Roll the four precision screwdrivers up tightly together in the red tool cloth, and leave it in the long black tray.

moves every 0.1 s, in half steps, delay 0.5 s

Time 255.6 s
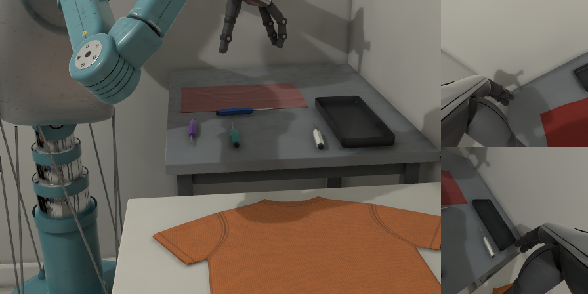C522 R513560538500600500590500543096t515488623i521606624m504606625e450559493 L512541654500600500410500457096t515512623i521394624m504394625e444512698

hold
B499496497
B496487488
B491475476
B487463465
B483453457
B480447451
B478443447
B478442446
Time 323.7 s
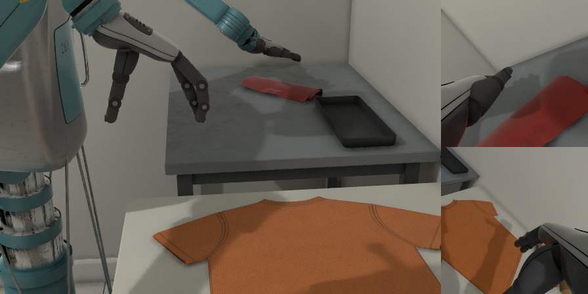C522 R477560438500600500600500508096t515488623i521606624m504606625e402559419 L536611655521598505432518429029t555396574i526358599m504347602e450534661

L500546500i500498497
L511528513
L521512527
L528504535498500501500
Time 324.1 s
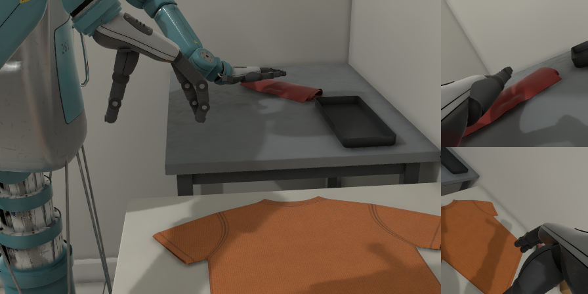C522 R477560438500600500600500508096t515488623i521606624m504606625e402559419 L526625645550586506434543438029t555396574i527357598m504347602e444547664

L530504535m499503503
L530502535i500498497m498503504
L527502533i500498497m498503503
L518502524i500498496m498503503
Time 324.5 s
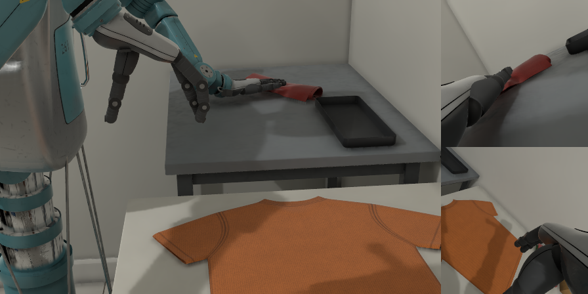C522 R477560438500600500600500508096t515488623i521606624m504606625e402559419 L527632646551586507434544439031t555396574i527356597m505344600e445553661

L507502510i500498496m499504504
L501490502i500498497m499503503
L500476500
L500466500i500498498
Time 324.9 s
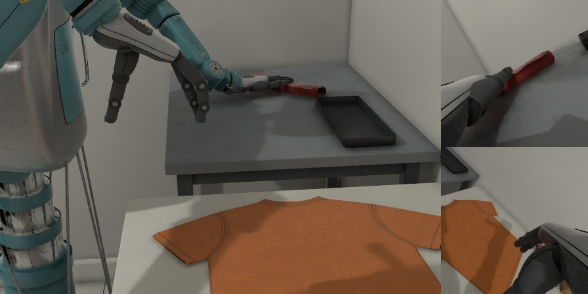C522 R477560438500600500600500508096t515488623i521606624m504606625e402559419 L533633654551586506434544439031t555396574i527356597m505345600e445554660

L503462501499498503500m500499499
L513452508497494518500m500498498e511452507
L528436516492486536500e527428498
L533424519490484547500m501499499e538420486
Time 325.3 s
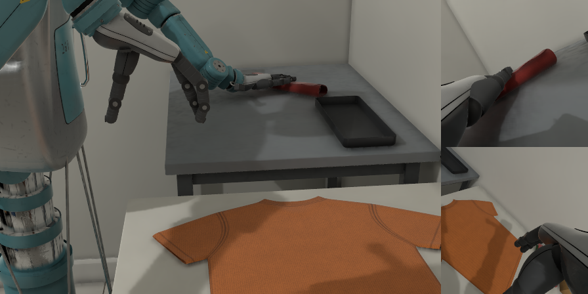C522 R477560438500600500600500508096t515488623i521606624m504606625e402559419 L535631656551586506434544439029t555396574i527357598m504348603e445553660

L533424519490484549500
L533424519490482549500
L531430518490482547500
L521452506491490532500
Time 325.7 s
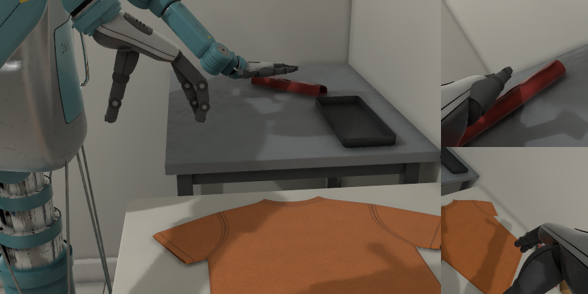C522 R477560438500600500600500508096t515488623i521606624m504606625e402559419 L537622658544590506433537436030t555396574i527355595m504348603e445547663

hold
hold
hold
hold
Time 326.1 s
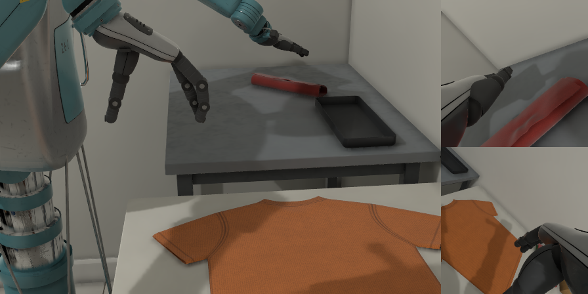C522 R477560438500600500600500508096t515488623i521606624m504606625e402559419 L542607662510599503434508425030t555396574i527355595m505347602e454533657

Lt509506503i499504505m500501501
Lt522530519i497515516m500511510
Lt516560537i496529524m499527519
Lt484584545i496529521m499533519
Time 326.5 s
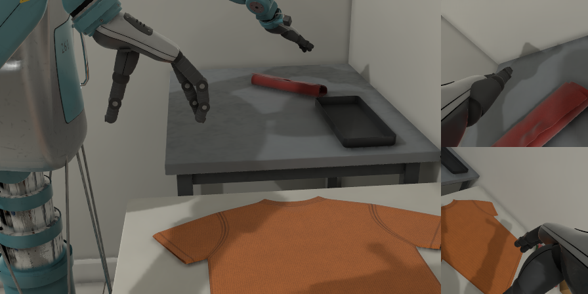C522 R477560438500600500600500508096t515488623i521606624m504606625e402559419 L544603662500600500436500423030t555396574i527355595m505347602e459531652

Lt446587533m500531513
Lt445561514i498514507m500519506
Lt467532500m500512502
Lt490514497
Lt493505498
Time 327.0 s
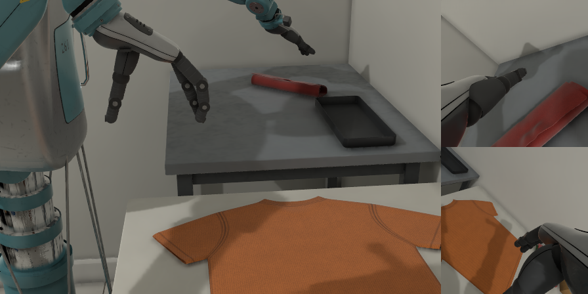C522 R477560438500600500600500508096t515488623i521606624m504606625e402559419 L544603662500600500436500423043t575422592i524369610m504359613e458531652

hold
hold
hold
hold
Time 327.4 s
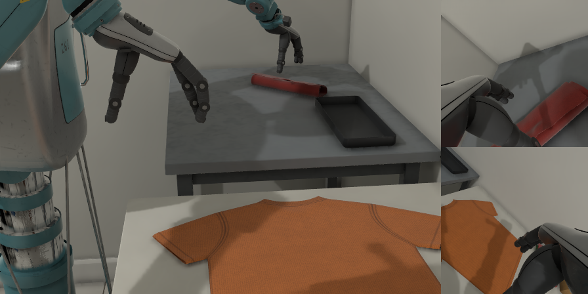C522 R477560438500600500600500508096t515488623i521606624m504606625e402559419 L544603662500600500436500423096t522507625i521393624m504390626e458531652

hold
hold
hold
hold
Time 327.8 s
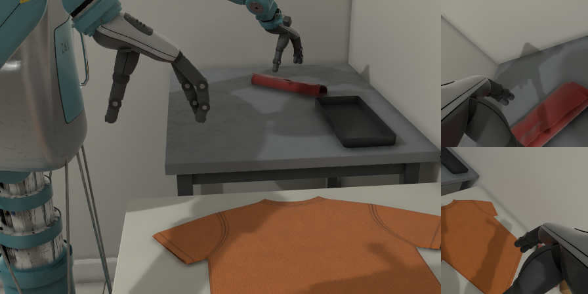C522 R477560438500600500600500508096t515488623i521606624m504606625e402559419 L544603662500600500436500423096t515512623i521394624m504393625e458531652

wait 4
L507522508t500491501i500507501m500504500
L511544513t500486501i500513501m500509500
L510552512t500484501i500515501m500512500
L507544508t500493500i500511500m500512500
L504536505t500495500i500505500m500511500
L503532501t500494500i500502500m500501500
L500520500t500486500i500507500m500502500
Lt500499500i500501500m500503500
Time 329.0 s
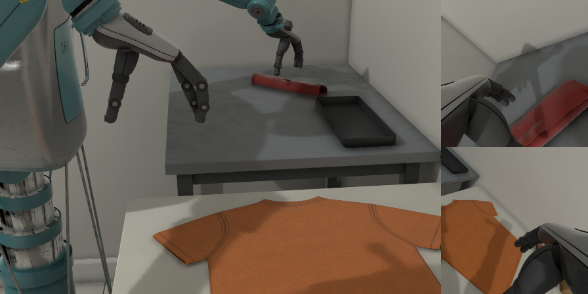C522 R477560438500600500600500508096t515488623i521606624m504606625e402559419 L545607664500600500436500423090t515504624i521402625m504397625e460534650

Lt500503500m500504500
Lt500499500i500502500m500502500
Lt500495500i500509500m500506500
Lt500495500i500510500m500511500
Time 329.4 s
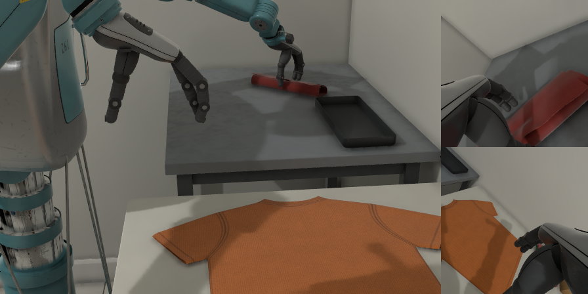C522 R477560438500600500600500508096t515488623i521606624m504606625e402559419 L546615665500600500436500423070t515495624i521412625m504410625e461541645

Lt500496500i500505500m500511500
Lt500496500i500503500m500505500
Lm500503500
Lt500501500i501500500m500501500
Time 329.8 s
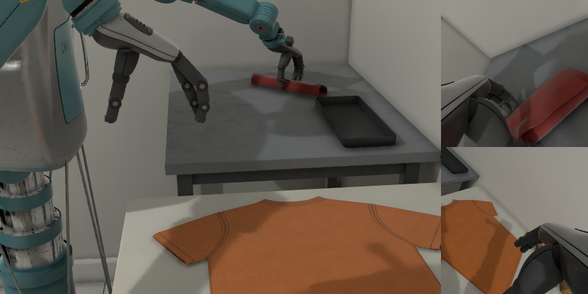C522 R477560438500600500600500508096t515488623i521606624m504606625e402559419 L546616665500600500436500423063t515491624i521414625m504412625e461541645

Lt500491499i500507499m500505499
Lt501481497i500513498m500508498
L500502500t502476495i499516497m500509498
Lt502479495i500514497m500509498
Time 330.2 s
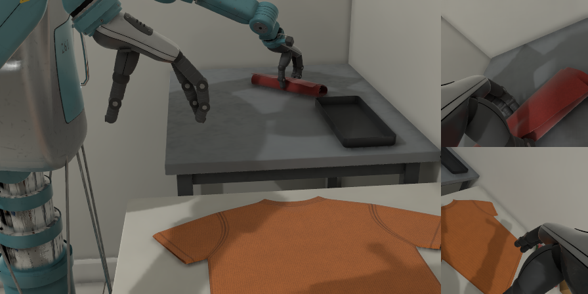C522 R477560438500600500600500508096t515488623i521606624m504606625e402559419 L546616665500600500436500423048t515486624i521423625m504423626e461541645

L500502500t502480494i500515496m500509498
L500500500t502482494i500515496m500508498
L499500498t502484495i499514496m500507499
L499496498t501485495i499512496m500506499
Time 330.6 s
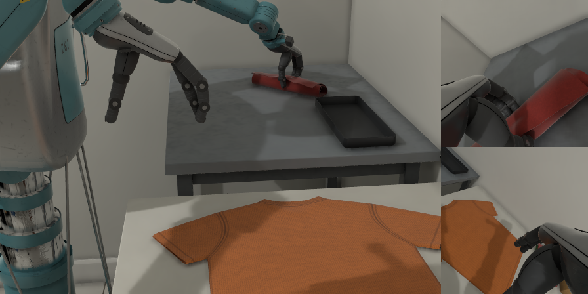C522 R477560438500600500600500508096t515488623i521606624m504606625e402559419 L546616665500600500436500423040t515481624i521427625m504426625e461541645

L499496498i499512496m500506499
L500496500t501485495i500511497m500507499
L501494502i500510498m500506499
L501492502t501486495i500511497m500506498
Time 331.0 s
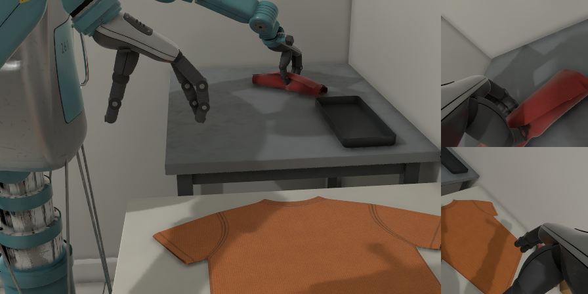C522 R477560438500600500600500508096t515488623i521606624m504606625e402559419 L546616665500600500436500423014t516465621i521438624m504436623e461541645

L500492500t501485495i500512496m500507498
L500492500t501484494i499512495m500507498
L500492500t501483493i499513495m501507498
L500490500t501482493i499514495m501507498
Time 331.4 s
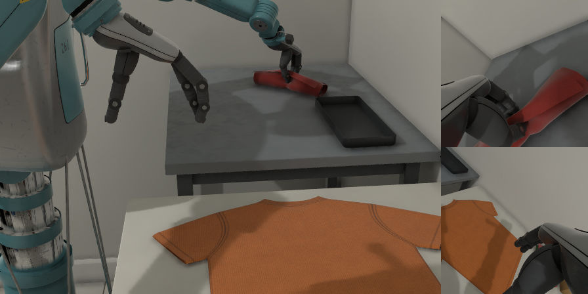C522 R477560438500600500600500508096t515488623i521606624m504606625e402559419 L546615664500600500436500423005t516461621i520443622m504440623e461540646

L500486500e501484502
L500480500m500506497
L500470500t501481492i499515494m500507497
L500464500i499516494
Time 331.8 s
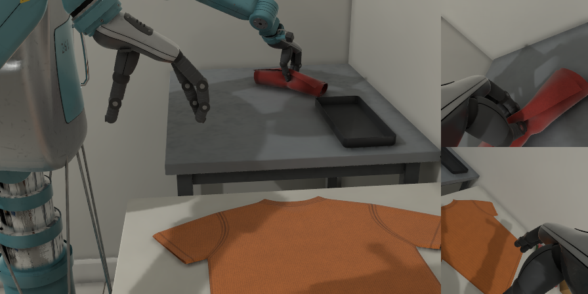C522 R477560438500600500600500508096t515488623i521606624m504606625e402559419 L546613665500600500436500423002t517460622i521444624m504443624e461539647

L500454500t501480492
L500450500i500516493m500506497
L500448500t502479491i500516493m500506497
L499454498i499517493m500507497
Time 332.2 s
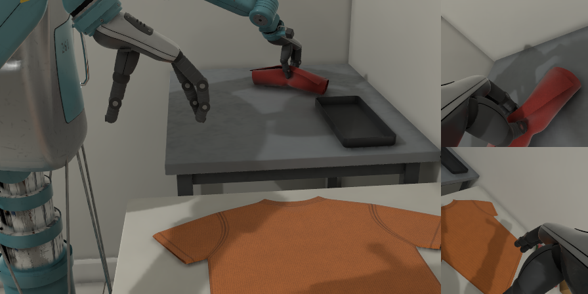C522 R477560438500600500600500508096t515488623i521606624m504606625e402559419 L546611665500600500436500423001t517460622i521444624m505445624e461536647

L500472500501500502500t501478491
hold
hold
Lt502477490i500518492m501507497
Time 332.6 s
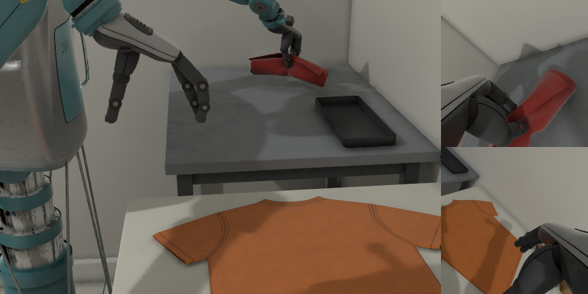C522 R477560438500600500600500508096t515488623i521606624m504606625e402559419 L546602665500600500436500423000t517461623i521445625m504447624e460531650

hold
hold
hold
hold
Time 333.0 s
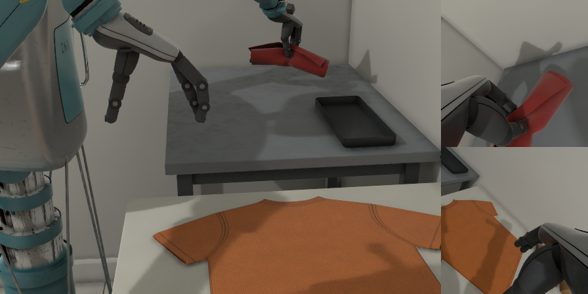C522 R477560438500600500600500508096t515488623i521606624m504606625e402559419 L546595665500600500436500423000t516461623i519445625m504448624e459528651

hold
hold
hold
hold
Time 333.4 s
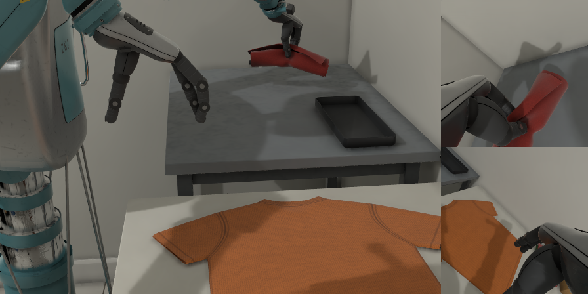C522 R477560438500600500600500508096t515488623i521606624m504606625e402559419 L546596665499600500436500423000t516461623i516445625m504449624e459528651

hold
hold
hold
hold
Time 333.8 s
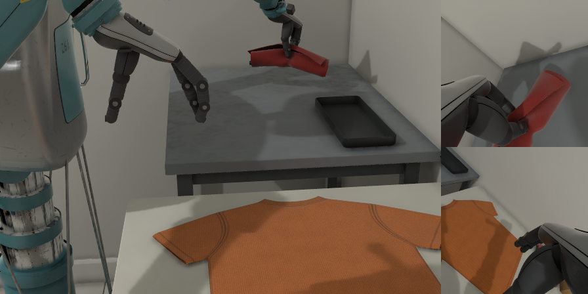C522 R477560438500600500600500508096t515488623i521606624m504606625e402559419 L546596665499600500436500423000t516461623i517445625m505449624e459528651

hold
hold
hold
hold
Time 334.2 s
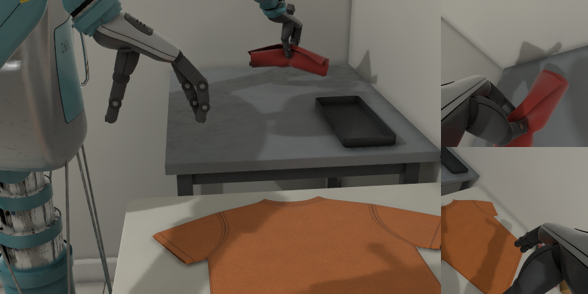C522 R477560438500600500600500508096t515488623i521606624m504606625e402559419 L546596665499600500436500423000t516461623i517445625m505449624e459528651

hold
hold
hold
hold
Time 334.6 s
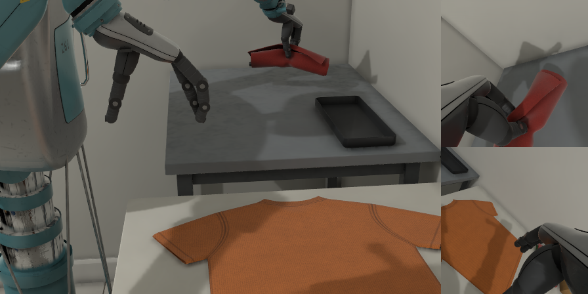C522 R477560438500600500600500508096t515488623i521606624m504606625e402559419 L546596665499600500436500423000t516461623i517445625m505449624e459528651

hold
hold
hold
hold
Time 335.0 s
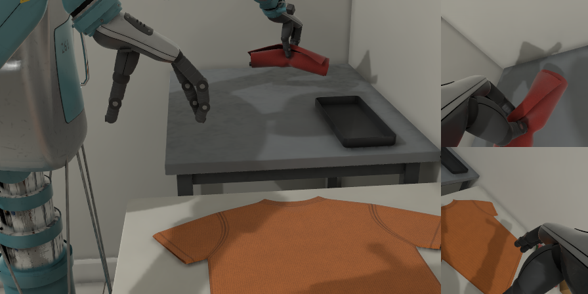C522 R477560438500600500600500508096t515488623i521606624m504606625e402559419 L546596665499600500436500423000t516461623i517445625m505449624e459528651

hold
hold
hold
hold
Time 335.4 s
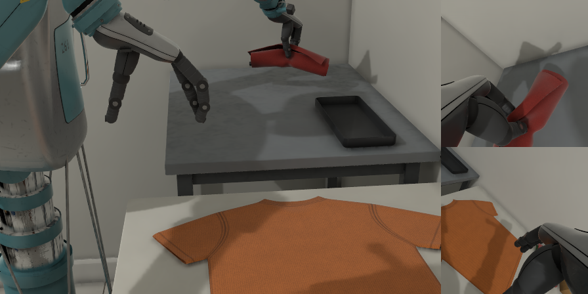C522 R477560438500600500600500508096t515488623i521606624m504606625e402559419 L546596665499600500436500423000t516461623i517445625m505449624e459528651

hold
hold
hold
B501500495
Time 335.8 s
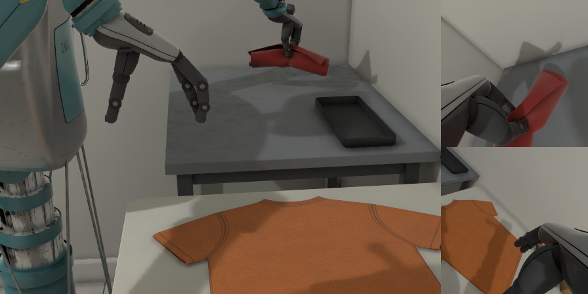C522 R477560438500600500600500508096t515488623i521606624m504606625e402559419 L546596665499600500436500423000t516461623i517445625m505449624e459528651

B503500482
B506499464
B509497449
B510496442
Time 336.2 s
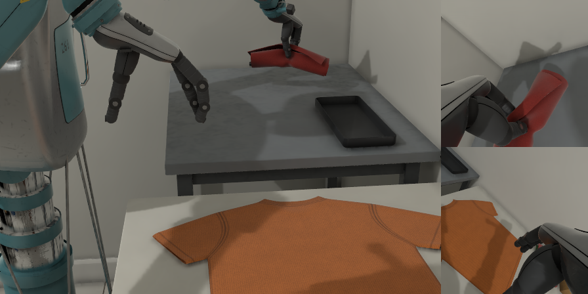C522 R477560438500600500600500508096t515488623i521606624m504606625e402559419 L546596665499600500436500423000t516461623i517445625m505449624e459528651

L499498498 B510497443
B508498451
B506498466
B503499485
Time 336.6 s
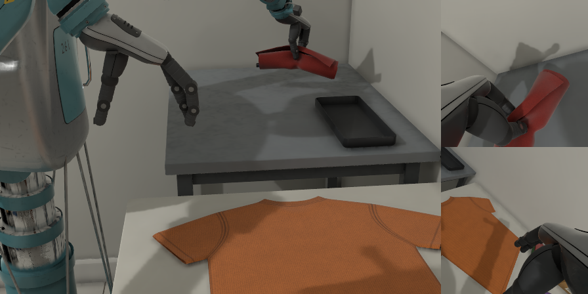C522 R472560433500600500600500502096t515488623i521606624m504606625e396559418 L553596656500600500432500427000t516461623i517445625m505449624e466528647

hold
hold
hold
hold
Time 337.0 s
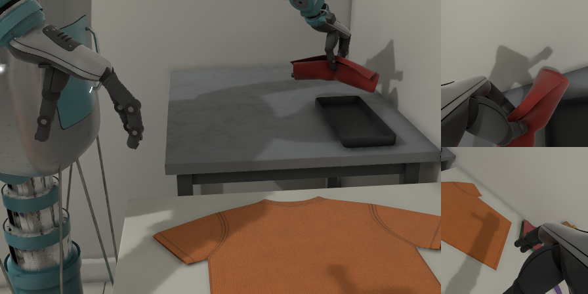C522 R458560420500600500599500487096t515488623i521606624m504606625e379559417 L572595628499600500421500438000t516461623i517445625m505449624e486528631

hold
hold
hold
hold
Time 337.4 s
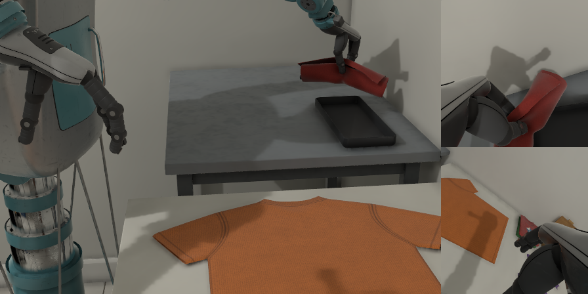C522 R454560417500600500599500483096t515488623i521606624m504606625e376559417 L576596620499600500419500441000t516461623i517445625m505449624e489528628

hold
hold
hold
hold
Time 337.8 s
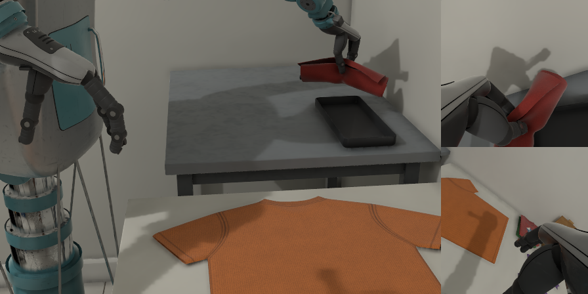C522 R454560417500600500599500483096t515488623i521606624m504606625e376559417 L576596620500600500419500441000t516461623i517445625m505449624e489528628

hold
hold
L502498485499516498500
L504498467501530496500
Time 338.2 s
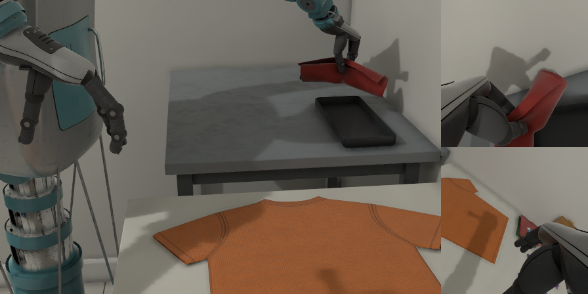C522 R454560417500600500599500483096t515488623i521606624m504606625e376559417 L576596620500600500419500441000t516461623i517445625m505449624e489528628

L504498461500538494500
L505498463500538494500
L505500463500538494500
L504500461501538496500
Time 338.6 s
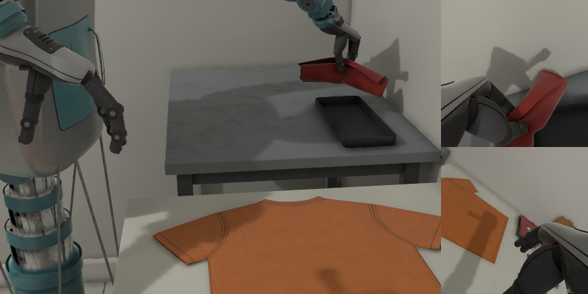C522 R454560417500600500599500483096t515488623i521606624m504606625e376559417 L576596620500600500419500441000t516461623i517445625m505449624e489528628

L505498463501538496500
L505498463498538494500
L505498463498538494500e502500499
L507498462500538494500
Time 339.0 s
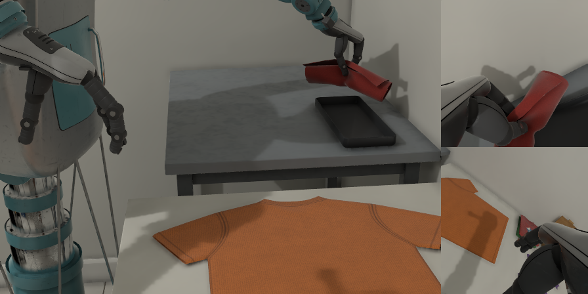C522 R454560417500600500599500483096t515488623i521606624m504606625e376559417 L577595614503600500408503460000t517461623i517445625m505449624e487528631

L506496460500538494500
L504500461501538496500
L505502463500538494500
L505506463500538494500
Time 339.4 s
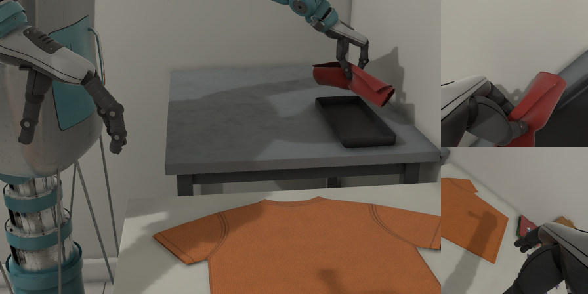C522 R454560417500600500599500483096t515488623i521606624m504606625e376559417 L578595604507600499401507490000t517461623i516445625m505449624e487529632

L504514472499530496500
L503520482499518498500
L502514493
hold
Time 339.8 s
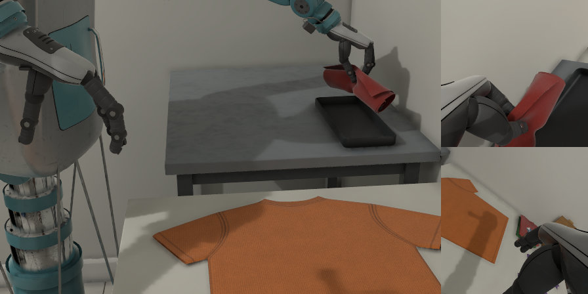C522 R454560417500600500599500483096t515488623i521606624m504606625e376559417 L580595597510599497402510515000t518460623i516445625m505449624e487531631

hold
L498500501
hold
hold
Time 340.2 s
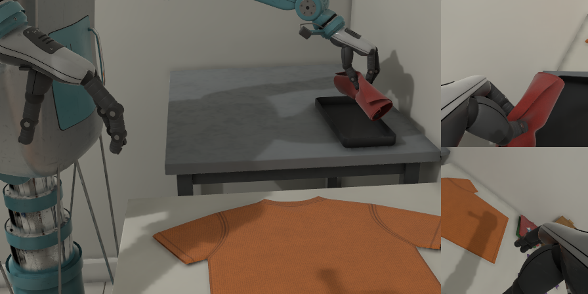C522 R454560417500600500599500483096t515488623i521606624m504606625e376559417 L581598590513599494409514538000t518460623i516445625m505449624e488536628

hold
hold
L492510501500514500500
L485522498503524501500
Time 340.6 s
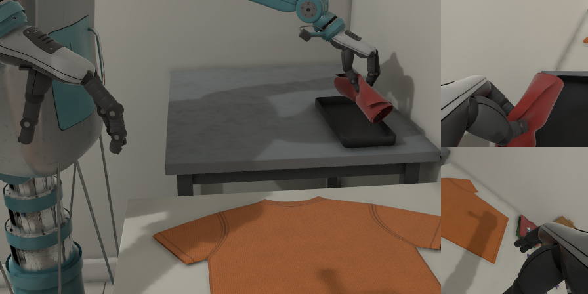C522 R454560417500600500599500483096t515488623i521606624m504606625e376559417 L581599590513599494409514539000t518460623i516445625m505449624e488536628

L484532501503522503500
L489530499501514502500
L491532499
L493532498
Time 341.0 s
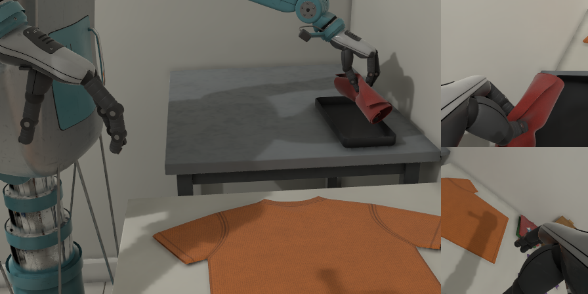C522 R454560417500600500599500483096t515488623i521606624m504606625e376559417 L581599590513599494409514539000t518460623i516445625m505449624e488536628

L494532500
L494530500t500478490
L496520499t499488495i504510496m500498500
Lt497507500i504493500m500490501
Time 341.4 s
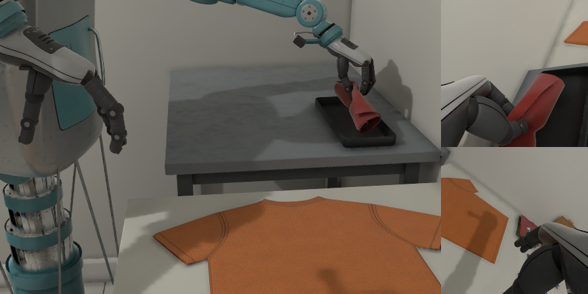C522 R454560417500600500599500483096t515488623i521606624m504606625e376559417 L578604590510599494415512551000t518460623i516445625m505449624e487542628

Lt497521501i502483500m500478502
Lt496524501i502479500m500481501
Li501483500m500484500
Lt499507500i501493500
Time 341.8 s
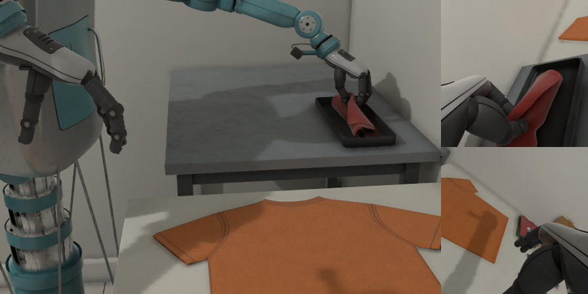C522 R454560417500600500599500483096t515488623i521606624m504606625e376559417 L577610590510599494415512552000t518460623i516445625m505449624e487545627

Li500499500m500496500
hold
hold
hold
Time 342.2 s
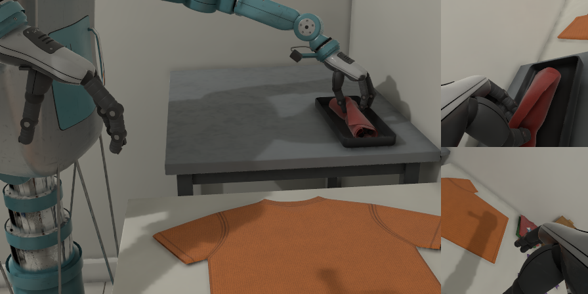C522 R454560417500600500599500483096t515488623i521606624m504606625e376559417 L576612589511599494415512552031t516476624i520430625m505431626e487546627

hold
L498476501t500505500i500495500m500495500
L496448501t500511500i500489500m500489500e498460526
L492434501t500512500i500488500m500488500e497450530
L484436501501496502500t501501500i500499500m499500500
L465442501501490504500t501502500i500499500m500499500
